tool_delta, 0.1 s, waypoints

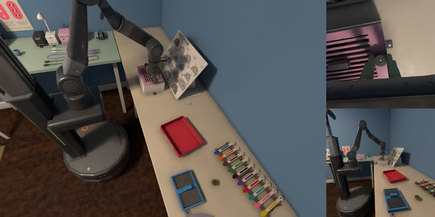R -14 652 749, 0 100 0, 25 0 -97, 24. Base. Camera 749, 5 78 62, 100 -7 0

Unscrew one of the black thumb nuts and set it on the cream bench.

R501500497500500500513
